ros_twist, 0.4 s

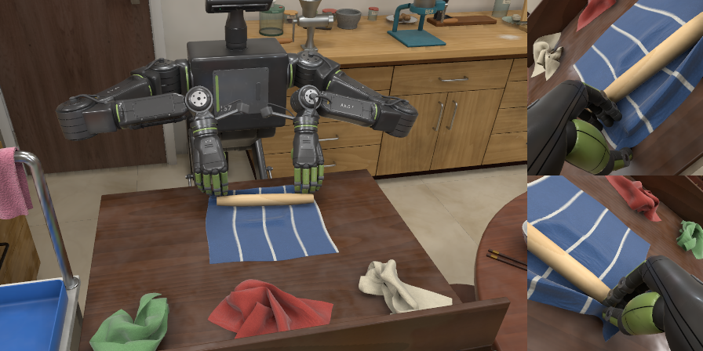R 419 -105 826, 0 8 -100, 100 0 0, 0, tips 17 41 125, 22 53 126, 4 48 125, -13 47 122, -28 49 109. L 408 99 805, 2 -1 -100, -98 19 -3, 36, tips 15 -21 125, 21 -73 125, 4 -72 126, -13 -72 122, -28 -75 109. Base. Camera 1386 -207 1496, -82 18 -54, 20 98 1

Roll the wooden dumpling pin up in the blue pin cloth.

right_twist: {linear: {x: -0.001, y: 0.000, z: 0.001}, angular: {x: 0.00, y: 0.00, z: 0.00}}
right_gripper: {position: 0.000}
right_thumb: {thumb_x: 0.000, thumb_y: 0.000, thumb_z: 0.000}
right_index: {index_x: 0.000, index_y: 0.000, index_z: 0.000}
right_middle: {middle_x: 0.000, middle_y: 0.000, middle_z: 0.000}
right_ring: {ring_x: 0.000, ring_y: 0.000, ring_z: 0.000}
right_little: {little_x: 0.000, little_y: 0.000, little_z: 0.000}
left_twist: {linear: {x: 0.003, y: 0.000, z: 0.000}, angular: {x: 0.02, y: 0.07, z: 0.00}}
left_gripper: {position: 0.022}
left_thumb: {thumb_x: -0.001, thumb_y: -0.016, thumb_z: 0.000}
left_index: {index_x: 0.000, index_y: 0.021, index_z: 0.000}
left_middle: {middle_x: 0.001, middle_y: 0.023, middle_z: 0.001}
left_ring: {ring_x: 0.000, ring_y: 0.019, ring_z: 0.000}
left_little: {little_x: 0.000, little_y: 0.019, little_z: 0.000}
cmd_vel: {linear: {x: 0.000, y: 0.000}, angular: {z: 0.000}}
